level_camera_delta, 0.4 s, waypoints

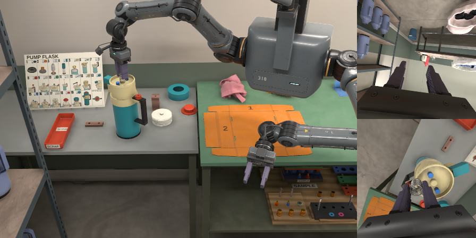R -267 786 1489, 0 100 -1, -62 1 78, 30. L 241 952 982, -37 39 -84, 92 0 -40, 49. Base. Camera 1876, -2 57 82, 100 3 0

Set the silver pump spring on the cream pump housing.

R487511552500502500498 L500500500 B500500500
